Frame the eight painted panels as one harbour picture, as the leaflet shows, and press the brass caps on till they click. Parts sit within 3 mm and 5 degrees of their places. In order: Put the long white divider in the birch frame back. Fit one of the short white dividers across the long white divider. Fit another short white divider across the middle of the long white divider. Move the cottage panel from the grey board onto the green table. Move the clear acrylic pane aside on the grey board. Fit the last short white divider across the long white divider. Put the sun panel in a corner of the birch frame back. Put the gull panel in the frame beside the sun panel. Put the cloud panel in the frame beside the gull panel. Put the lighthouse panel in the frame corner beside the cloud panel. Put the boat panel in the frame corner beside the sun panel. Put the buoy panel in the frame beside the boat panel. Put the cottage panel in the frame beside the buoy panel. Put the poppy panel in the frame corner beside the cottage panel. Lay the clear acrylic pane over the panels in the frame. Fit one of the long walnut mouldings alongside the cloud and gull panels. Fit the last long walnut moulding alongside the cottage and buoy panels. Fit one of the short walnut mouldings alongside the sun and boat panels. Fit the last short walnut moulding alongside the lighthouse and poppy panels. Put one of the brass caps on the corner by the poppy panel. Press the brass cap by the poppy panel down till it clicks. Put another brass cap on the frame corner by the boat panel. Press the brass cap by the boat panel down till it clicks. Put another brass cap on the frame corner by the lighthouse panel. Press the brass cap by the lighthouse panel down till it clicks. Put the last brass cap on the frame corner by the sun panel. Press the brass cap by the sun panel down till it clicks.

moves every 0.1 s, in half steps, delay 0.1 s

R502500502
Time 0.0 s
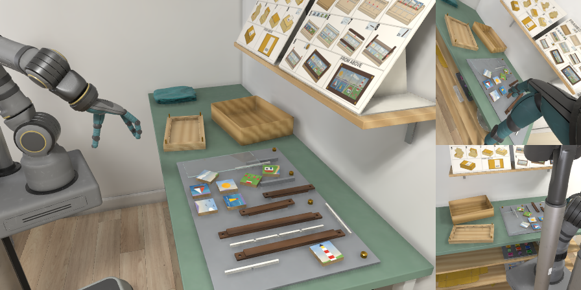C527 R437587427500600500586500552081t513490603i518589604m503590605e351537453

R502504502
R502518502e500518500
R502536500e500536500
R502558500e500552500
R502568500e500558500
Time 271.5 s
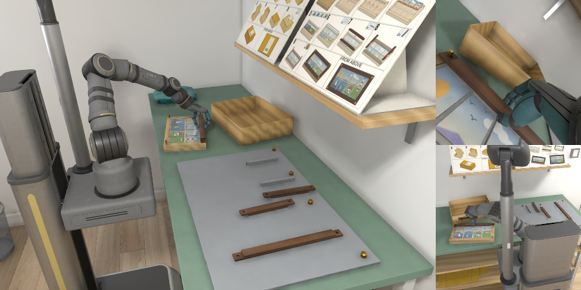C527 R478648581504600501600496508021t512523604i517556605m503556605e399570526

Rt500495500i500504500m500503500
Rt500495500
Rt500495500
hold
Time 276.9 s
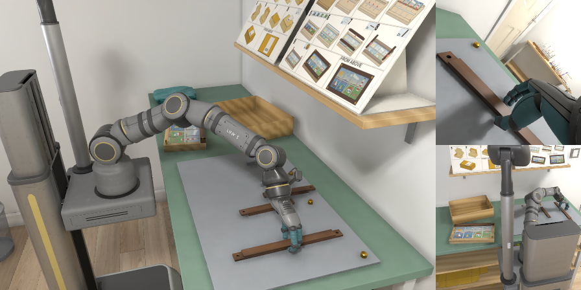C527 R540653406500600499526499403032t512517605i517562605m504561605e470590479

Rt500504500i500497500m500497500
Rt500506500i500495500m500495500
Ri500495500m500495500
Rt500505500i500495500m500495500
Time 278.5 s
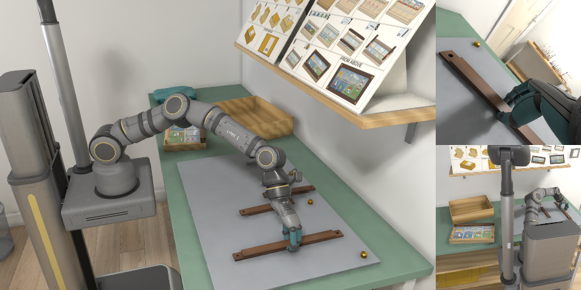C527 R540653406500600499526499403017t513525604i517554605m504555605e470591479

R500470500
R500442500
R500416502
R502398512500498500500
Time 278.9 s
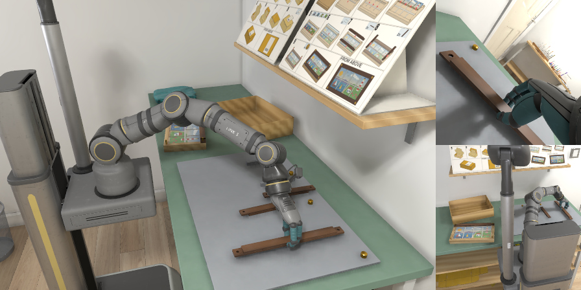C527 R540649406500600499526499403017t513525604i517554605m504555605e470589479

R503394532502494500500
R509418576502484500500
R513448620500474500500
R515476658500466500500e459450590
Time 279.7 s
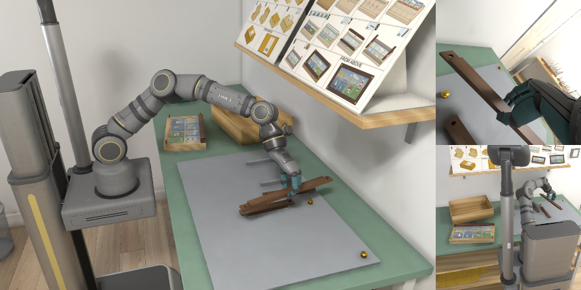C527 R544633438500600500547500412017t513525604i517554605m504555605e461577493

R509500691500458500500
R501500693500456500500
R488500691502456500500
R472500690502454500500
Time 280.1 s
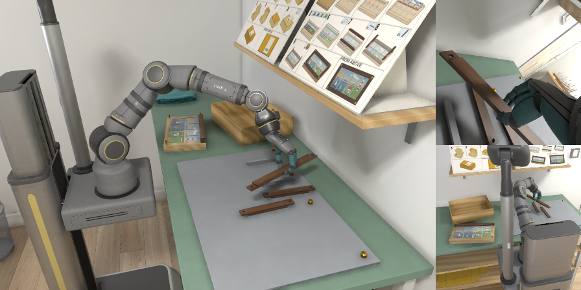C527 R546633466500600499566499425017t513525604i517554605m504555605e453573504

R455498684502454500500
R436500680500456502500
R420500672500460502500
R402500663500464502500e402466521
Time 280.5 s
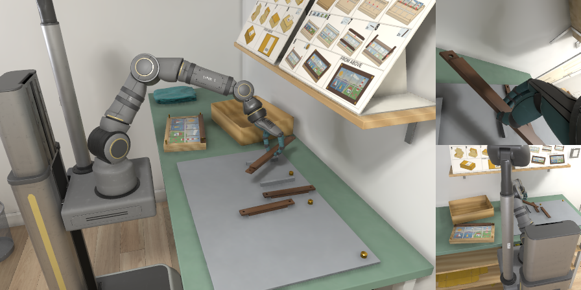C527 R540633494501600499581499442017t513525604i517554605m504554605e442568510

R389500653500468502500
R372500640500468502500
R362500631500470502500
R353500623500470500500
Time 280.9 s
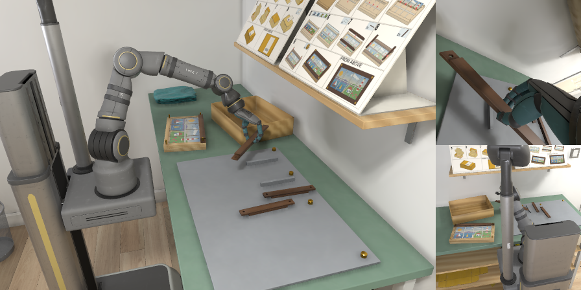C527 R524633517501600499590499456017t513525604i517554605m504554605e427562513

R348500616500470500500
R345500612500470502500
R343502611500472502500e444474433
R343502611500472502500e459482440
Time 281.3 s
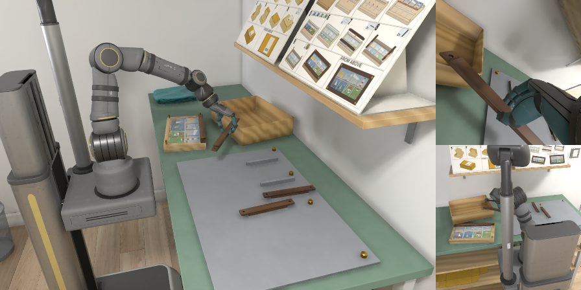C527 R502633535501600500596499471017t513525604i517554605m504554605e413557506

R343502611500472502500e465488453
R343500611500470502500e466494469
R342500609500470502500e463500486
R342498609500470502500e458504501
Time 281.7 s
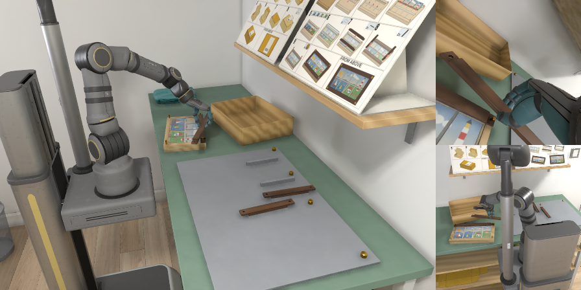C527 R479633552501600500599499485017t513525604i517554605m504554605e407555498

R342498609500472500500e452510514
R348498606500472500500e447514523
R357502600500474502500e444520530
R384520579500478502500e447522536
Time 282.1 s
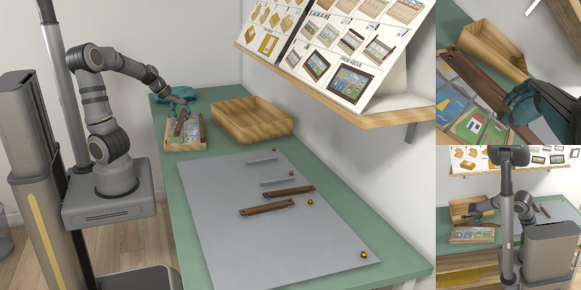C527 R456633569501600500600499499017t513525604i517554605m504554605e400556499

R417538557500484502500e461522535
R451548533e481516532
R476546516e498510525
R493532505
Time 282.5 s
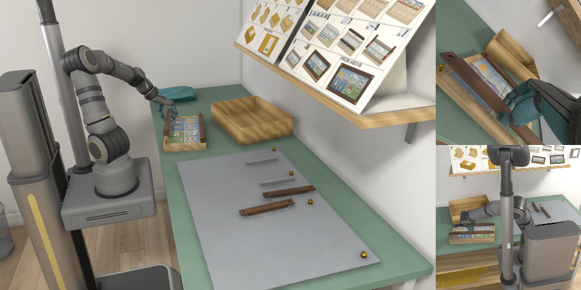C527 R443638578501600500600499507017t513525604i517554605m504554605e393559505

hold
R502508500
hold
hold
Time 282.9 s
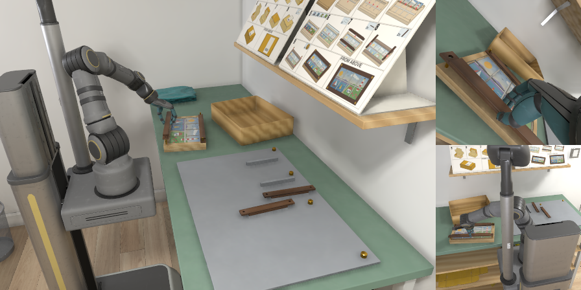C527 R442641579501600500600499508017t513525604i517554605m504554605e393560507

hold
R502498498
hold
R502500498
R503504495502498502500
R503508495504496501500
R503510495
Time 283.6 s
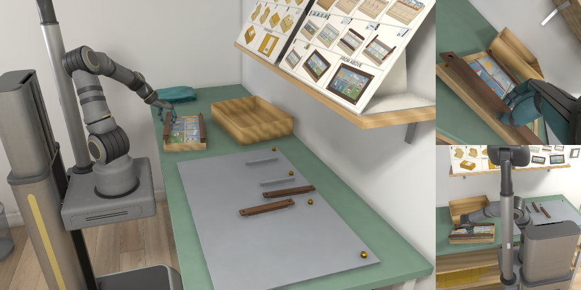C527 R442641578500600500600500508017t513525604i517554605m504554605e393560507

R501510496504496501500
R502510498
R502510498
hold
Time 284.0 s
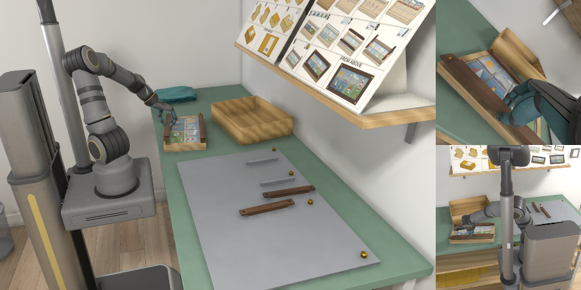C527 R442643578500600502599500510017t513525604i517554605m504554605e394559506

hold
hold
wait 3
R506498497
hold
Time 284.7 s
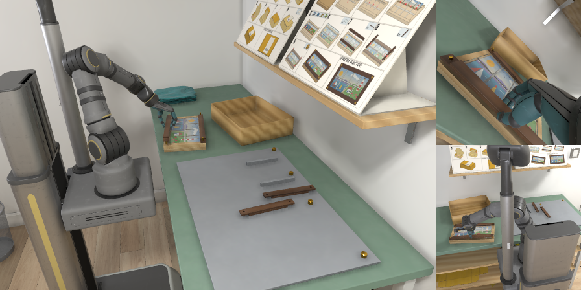C527 R442644578500600502599500510017t513525604i517554605m504554605e394559506

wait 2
R506498497500502500500
R506498497500502498500
hold
R504500497
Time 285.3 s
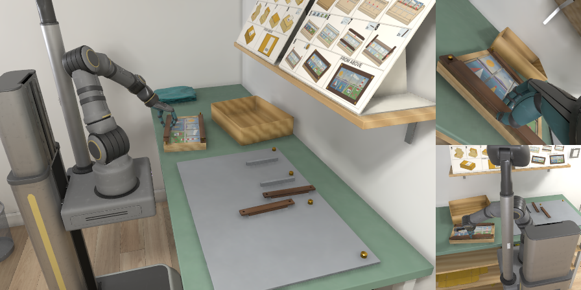C527 R442644578500600502600500510017t513524605i517554605m504554605e394559506

R502502500
R502504500
R502504500
hold
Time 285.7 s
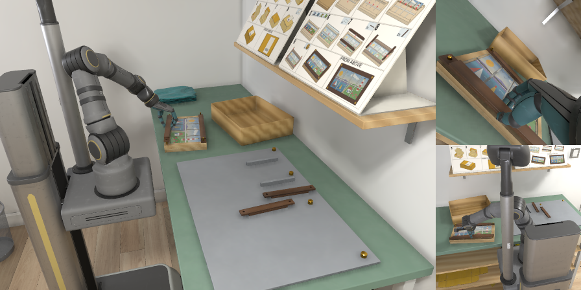C527 R443644578501600502600499509017t513524605i517554605m504554605e393560507

hold
hold
R502500498
R502502498502500502500
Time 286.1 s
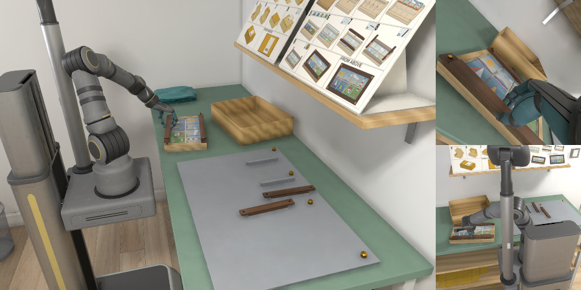C527 R443645578501600502600499509017t513524604i517554605m504554605e393560507

R502506498
R504510497505500503500
R504512497505500503500
R502514498
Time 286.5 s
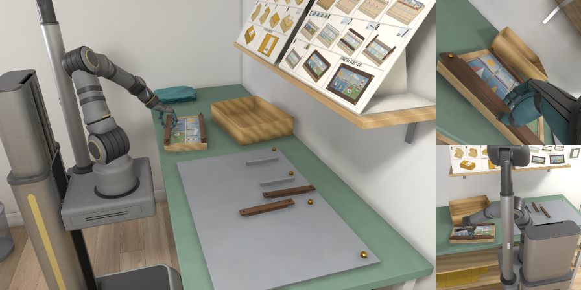C527 R443645578500600503600500509017t513524604i517554605m504554605e393560507

R500512498
Re504500501
R500504498
hold
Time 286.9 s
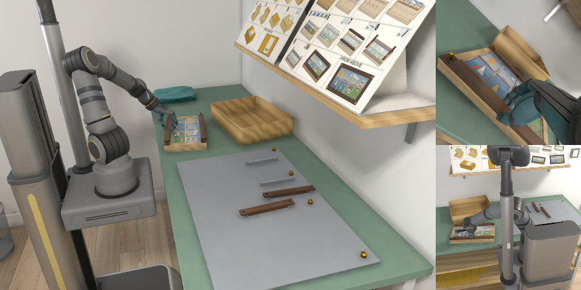C527 R443647578499600505600500509017t513524604i517554605m504554605e393560507

R502498500
hold
hold
R502500498
